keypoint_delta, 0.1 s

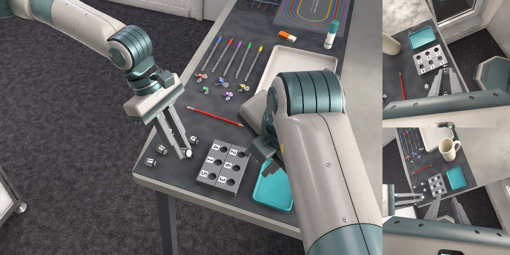R 124 529 404, -2 92 39, 62 31 -72, 36. L -23 654 530, 38 88 -27, -61 2 -80, 18. Camera 742, 0 74 68, 100 0 0

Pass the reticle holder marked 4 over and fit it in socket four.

R480517520493480524498490534 L504500501544472493521473465
